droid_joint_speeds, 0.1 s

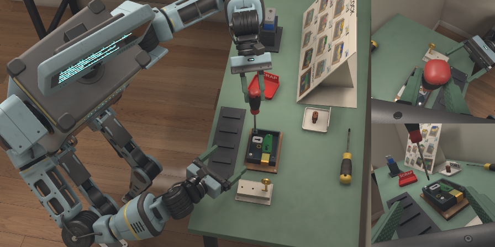R joints 83 11 -47 88 -81 49 -48, 548 122 941, 2 99 -14, 100 -2 0, 100. L joints 138 71 -78 115 -78 65 6, 531 262 1082, 55 -49 -67, -68 -74 -1, 33. Torso joints 324. Base. Camera 1153 -528 2355, -45 38 -81, 73 68 -9

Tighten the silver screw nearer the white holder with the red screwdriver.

[0.00, 0.00, 0.00, 0.00, 0.00, 0.00, 0.00, 0.09, 0.16, -0.44, -0.10, 0.36, -1.18, 0.48, 2.13, 1.00, 0.002, 0.000, 0.000, 0.00]
